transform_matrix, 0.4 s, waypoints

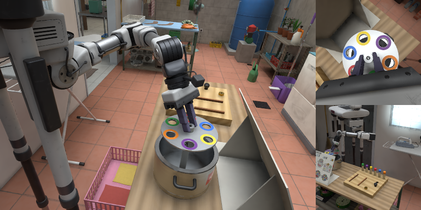R 399 -407 216, -4 -47 -88, -100 9 -1, 25. Base. Camera -50 -595 570, 70 48 -52, 60 -80 7
matrix: -0.085 -0.996 -0.037 0.399 -0.880 0.092 -0.466 -0.407 0.467 -0.007 -0.884 0.216; gripper: 0.025
base: 0.000 0.000 0.000

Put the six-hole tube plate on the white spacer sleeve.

matrix: -0.083 -0.996 -0.037 0.400 -0.879 0.090 -0.467 -0.408 0.469 -0.006 -0.883 0.181; gripper: 0.015
